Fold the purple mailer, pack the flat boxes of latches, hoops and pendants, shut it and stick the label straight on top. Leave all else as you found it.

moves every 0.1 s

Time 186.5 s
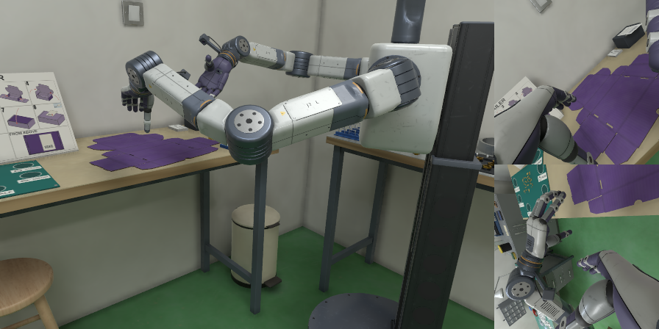C518 R467521513476486404462592496096t515488623i521606624m504606625r487607622l472604602e551517612 L427553513485594531540534415096t515512623i521394624m504394625r487393622l472396602e504545434

R471464526447525468500e507505509 Le500499499
R467470537446526466500e507505509 Le500499499
R465479548444526465500e507506509 Le500500500
R465490557443526465500e507506509
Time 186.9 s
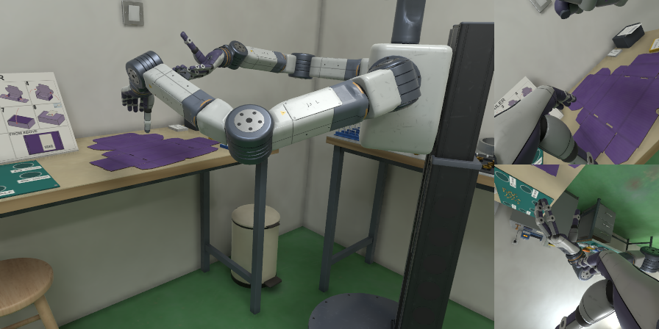C518 R451507529428450452494574433096t515488623i521606624m504606625r487607622l472604602e554519616 L427553513485594531540534415096t515512623i521394624m504394625r487393622l472396602e504545433

R466502565443526466500
R471514568443526467500
R477525569444527468500
R485535569444528470500
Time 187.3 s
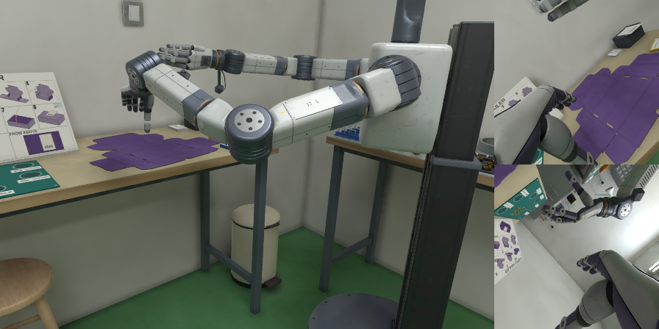C518 R436513561403487520480503402096t515488623i521606624m504606625r487607622l472604602e557520619 L427553513485594531540534415096t515512623i521394624m504394625r487393622l472396602e504545433

R494542564447528473500
R501550561448529474500e508505508
R509552553452530476500e507499507
R516551546456531478500e506500506
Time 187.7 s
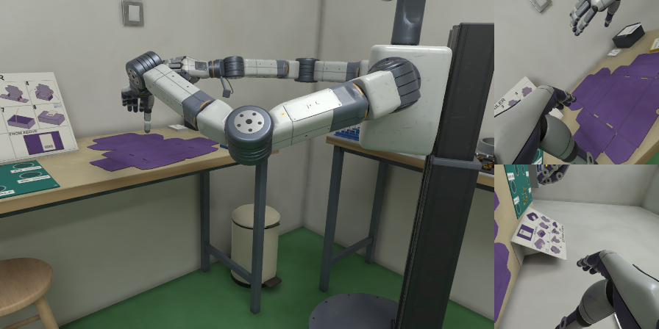C518 R436533586421544544439457433096t515488623i521606624m504606625r487607622l472604602e561522623 L427553513485594531540534415096t515512623i521394624m504394625r487393622l472396602e504545434

R521550537459531479500e506502505
R524547529463531481500e502502502
R524539521468531483500e500498500
R523530513473529485500e498497498
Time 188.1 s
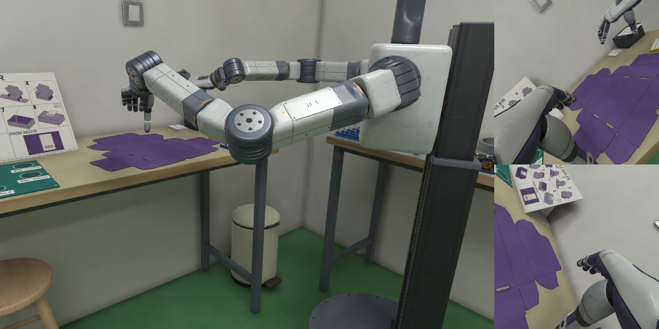C518 R448558602466590528407463505096t515488623i521606624m504606625r487607622l472604602e562523624 L427553513485594531540534415096t515512623i521394624m504394625r487393622l472396602e504545433

R520521505478526487500e494496495
R516513500483523489500e492493493
R513507497487520490500e491492492
R510503495490517492500e491493492
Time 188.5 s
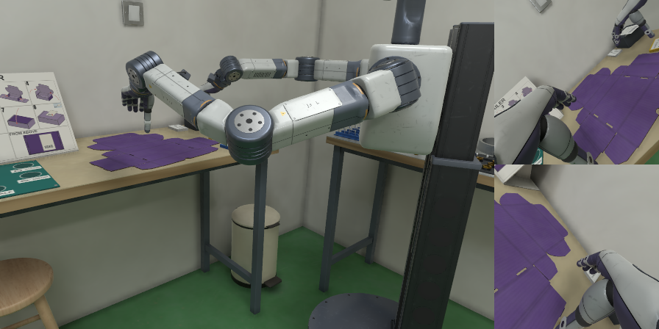C518 R457566602490599509412487546096t515488623i521606624m504606625r487607622l472604602e559521622 L427553513485594531540534415096t515512623i521394624m504394625r487393622l472396602e504545433

R508501495493514494500e493496493
R507500496495511495500e494496494
R505500496496507496500e496496495 Le500499500
R502500498498505498500
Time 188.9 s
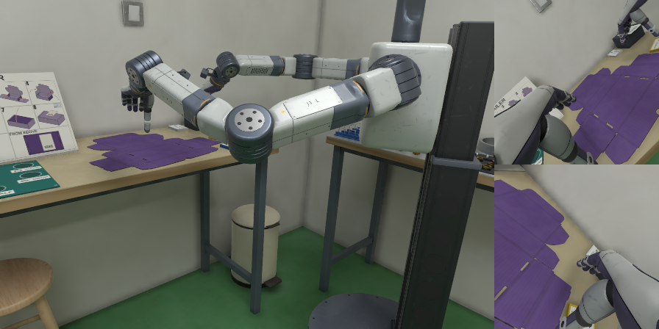C518 R460566600498600501421498561096t515488623i521606624m504606625r487607622l472604602e557519619 L427553513485594531540534415096t515512623i521394624m504394625r487393622l472396602e504544433

R501500499499502499500
hold
hold
hold
Rt500499500i500502500
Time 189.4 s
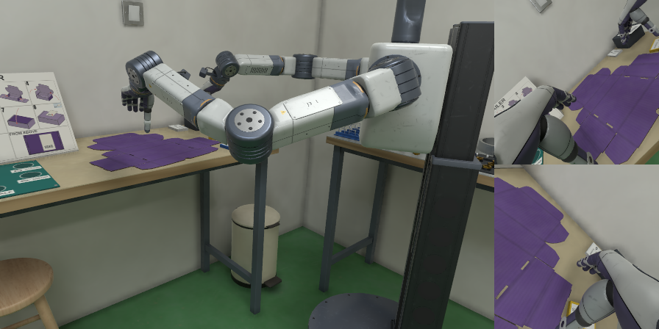C518 R460566600499600500422499562096t515488623i521606624m504606625r487607622l472604602e557519619 L427553513485594531540534415096t515512623i521394624m504394625r487393622l472396602e504544433

Rt500492497i500509496m500505498r500502499l500501500
Rt499485492i500517490m500511493r500509495l499505497
Rt502480487i500519486m500520486r500516490l499511492
Rt501484487i500515488m500514489r500517488l498518484
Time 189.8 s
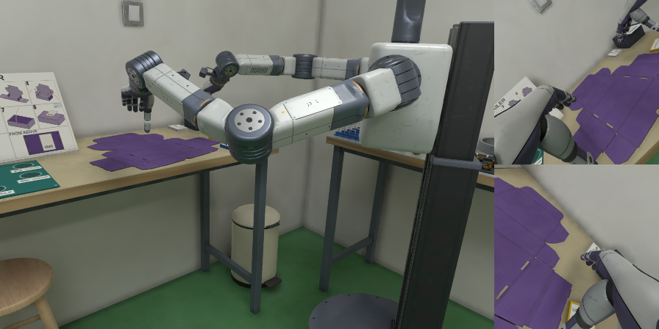C518 R460566600499600501422499562096t516469613i521623615m504622615r487619614l471613596e557519619 L427553513485594531540534415096t515512623i521394624m504394625r487393622l472396602e504544433

Rt503491491i500509490m500510492r500510492l499513488
Rt500496496m500506495r500507494
Rt498499498r500505495l499504495
Rt498501500i500499501m500500501r500502499l500501498
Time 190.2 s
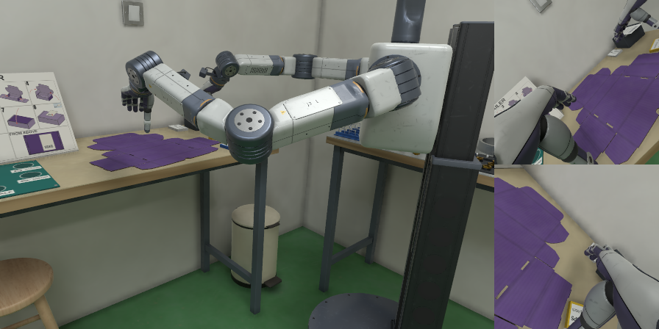C518 R460566600499600501422499562096t516464606i521630607m504630609r487629606l470623586e557519619 L427553513485594531540534415096t515512623i521394624m504394625r487393622l472396602e504544433

R500514500t499505504i500495504m500495504r500495504l501497503 L500514500
R499534499m500495505r500495504 L500535500500501500500
R499546499t500503504i500495504m500496503r500496503 L499546501
R499543500t500503503e498519497 L499543501
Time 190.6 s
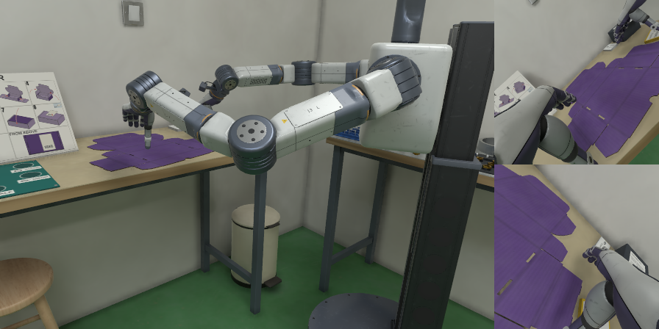C518 R460580599499600500422499562096t515468611i521624612m504625614r487624610l472617592e557525618 L427567513486594531540534415096t515512623i521394624m504394625r487393622l472396602e506550433

R501531500t500501500i500500501m500498501e498510498 L501531500
R501512500t500506503i500497502m500496502e499505499 L501513500
Rt500501500i500499500m500499500e500501500
Rt500504502i500497501m500499500
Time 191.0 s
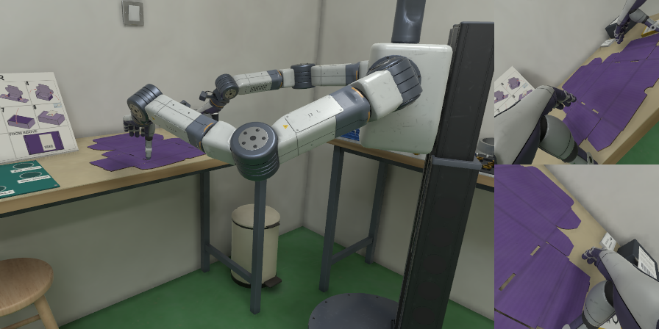C518 R460585599499600501422499562096t515472613i521622613m504622615r487624610l472617592e556528618 L427573513485594531540534415096t515512623i521394624m504394625r487393622l472396602e508554434

Rt500498499i500501499m500502499
Rt500499500i500500501m500500501
R500501500t500503502i500497502m500498501
R500502500t500508504i500494503m500497501
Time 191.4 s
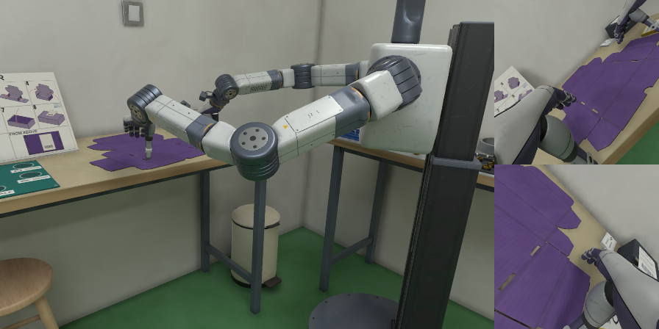C518 R460586599499600501422499562096t515474614i521619615m504621615r487624610l472617592e556528618 L427573513486594531540534415096t515512623i521394624m504394625r487393622l472396602e508554434

R500505500t500498499i500502499m500502499
R499506500m500503499
R499506500
R500505500
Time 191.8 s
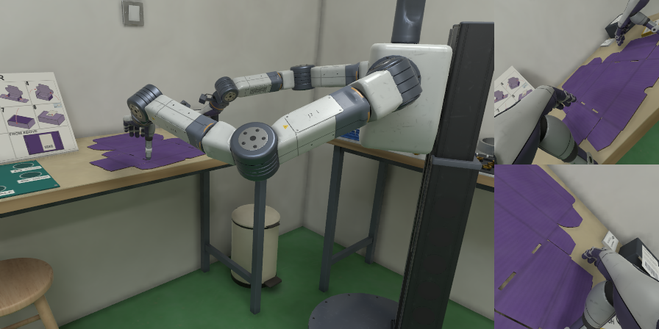C518 R460588599499600501422499562096t515471613i521622613m504623614r487624610l472617592e556529617 L427573513486594531540534415096t515512623i521394624m504394625r487393622l472396602e508554434

R500506500
R500506500
R500506499
R500505500
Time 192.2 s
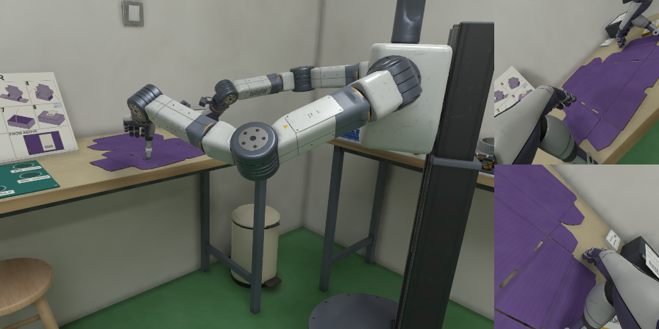C518 R460590599499600501422499562096t515471613i521623613m504623614r487624610l472617592e556530617 L427573513486594531540534415096t515512623i521394624m504394625r487393622l472396602e508554434

R500505500
R500506500
R500506500
R500500500
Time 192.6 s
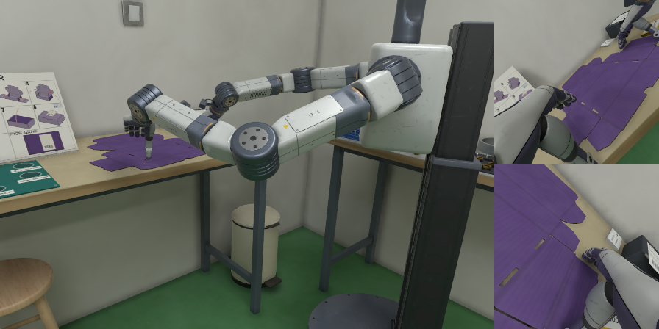C518 R460592599499600501422499562096t515470612i521623613m504624614r487624610l472618592e556531617 L427573513486594531540534415096t515512623i521394624m504394625r487393622l472396602e508554434

hold
hold
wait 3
Ri500498501m500498501r500499501l500500501
R500500501t500507505i500494504m500495504r500490507l500495505
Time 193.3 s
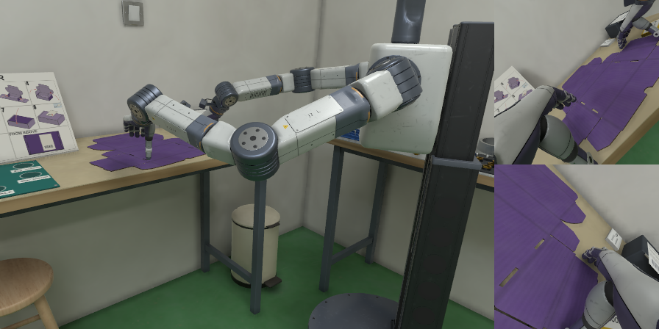C518 R460592599499600501422499562096t515470612i521622614m504624614r487624611l471618592e556531617 L427573513486594531540534415096t515512623i521394624m504394625r487393622l472396602e508554434

R501499501t500510507i500495504r500495504
R501499501i500496503m500494504r500495504l500496504
R500500501t500506503i500495503m500493504r500497502l500497502
Rt500501499m500494503
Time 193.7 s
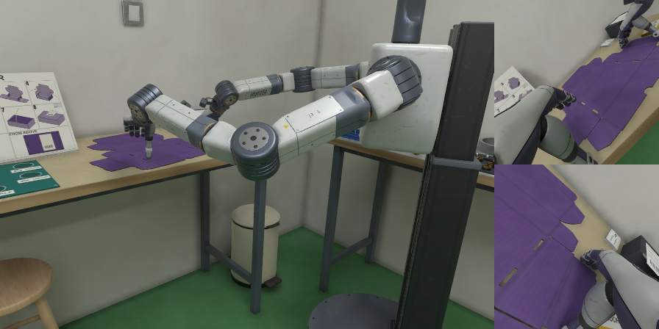C518 R460591600499600501422499562096t515476618i521616618m504619618r488616616l472611597e556531617 L427573513486594531540534415096t515512623i521394624m504394625r487393622l472396602e508554434

R499501499t500501500m500495503
R498502490500501500500t500503501
R495502480500502500500m500498500r500498501
R494503474500503499500i500498501m500497501r500495503l500499501
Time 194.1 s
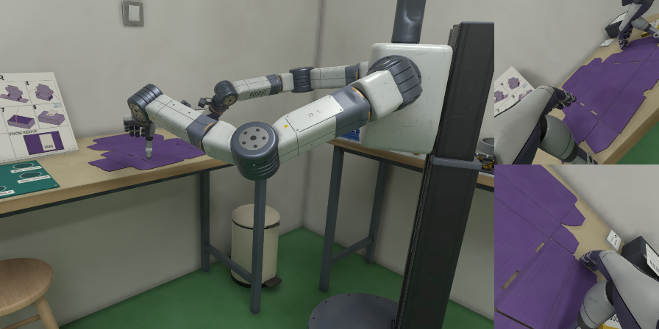C518 R459591596498600501423498563096t514479618i521614619m504616620r488614617l472608600e555531615 L427573514486594531540534415096t515512623i521394624m504394625r487393622l472396602e508554434

R493503473500503499500
R493503474500503499500t501502501i501497502m501497501r500496502l500499501
R494503475500503500500m501497501
R496503484i501497502l500499501
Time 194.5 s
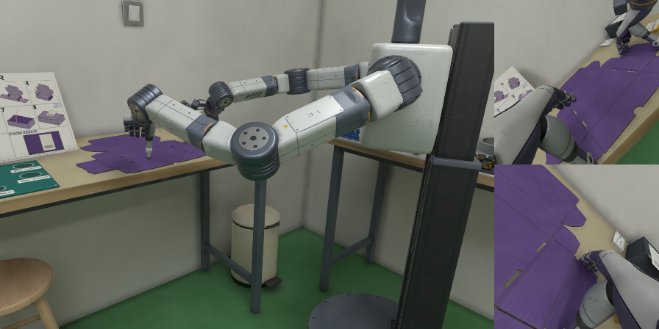C518 R457591585499600502426498567096t514480618i521614620m504615621r488611620l472607601e549532607 L427573513486594531540534415096t515512623i521394624m504394625r487393622l472396602e508554434

R498503493499500499500t501503501i500496502m500497501r500497502l500498501
Rr500497502
Rt501502500m500498501
R501504498t501500500i501497501
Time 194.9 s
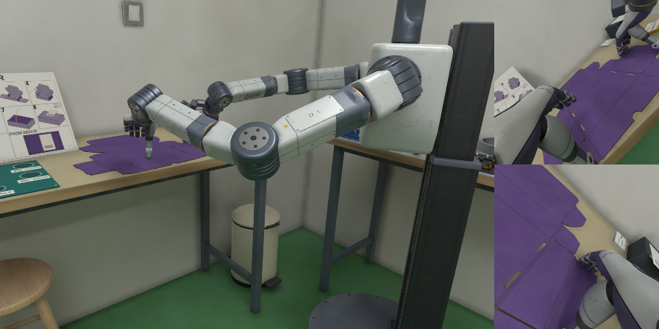C518 R456590584499600501426498567096t514481618i520613620m504614621r487610621l472604602e548532606 L427573513485594531540534415096t515512623i521394624m504394625r487393622l472396602e508554434

R506504490500502500500i501498501e499498499
R512504482500505499500
R515504477499506499500t500501501
R515504476499507499500
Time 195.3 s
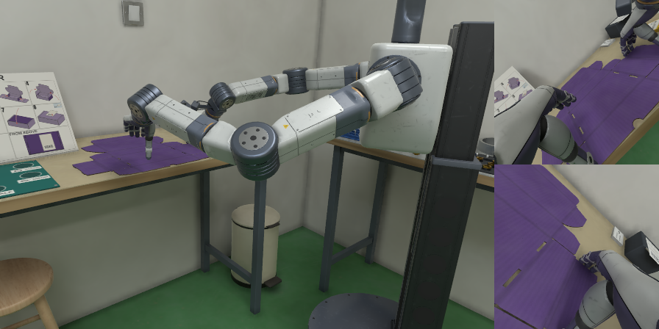C518 R460590578498600502430498572096t515480618i521613620m504614621r488610621l472605602e548532605 L427573513486594531540534415096t515512623i521394624m504394625r487393622l472396602e508554434

R514504477499506499500t499501500
R514504479499506499500
R510504486t499500500
R504504494
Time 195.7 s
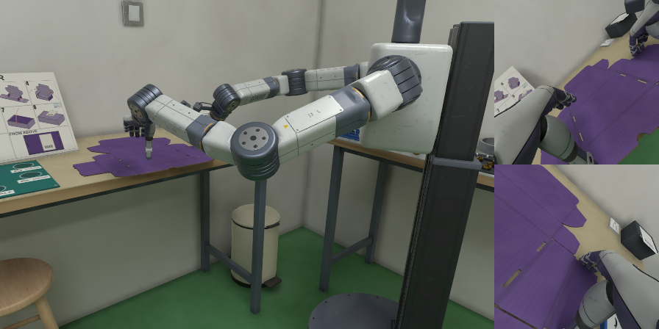C518 R465590571499600502436498577096t515480618i521613620m504614621r488610621l472605602e547533603 L427573513486594531540534415096t515512623i521394624m504394625r487393622l472396602e508554434

hold
hold
R508504489499504499500
R516504479499507499500e496503492
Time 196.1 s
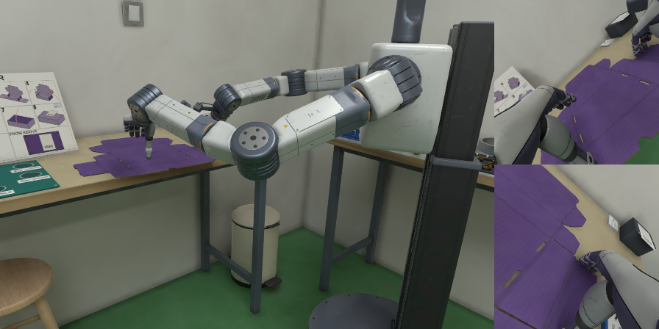C518 R468590567499600502440498580096t515480619i521613620m504614621r488610621l472605602e546533602 L427573513486594531540534415096t515512623i521394624m504394625r487393622l472396602e508554434

R520504474500508499500e495502490
R520504474500508499500e495504489
R520504474499509499500e495505488
R519502476499508499500m500499501
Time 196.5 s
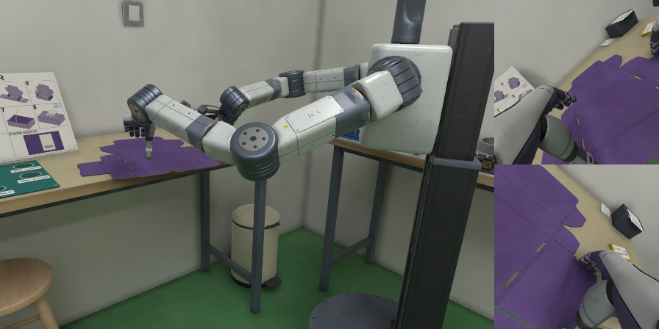C518 R476590557499600502450497587096t515479618i521613620m504614621r488610621l472605602e544534597 L427573513486594531540534415096t515512623i521394624m504394625r487393622l472396602e508554434

R512494485499505499500i500499500m500499500r500499500
R504485494t500499499i500501499m500501499r500501499l500501499
R500478499t500496498i500508495m500506496r500510494l500509494
R500479501t503492495i500510493m500508494r500513492l499512491
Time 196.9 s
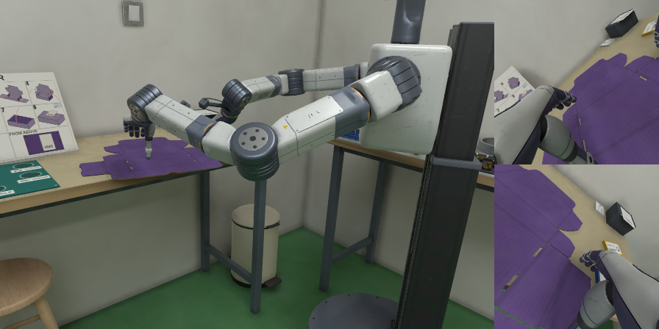C518 R478584554499600501453498588096t515477617i521617618m504617619r488615617l472611598e543532596 L427573513486594531540534415096t515512623i521394624m504394625r487393622l472396602e508554434

R500487500t501494496i500506495m500506496l500509493
R500495500t498497498i500502498r500504496l500505496
Rt499499499
hold
Rt501500500
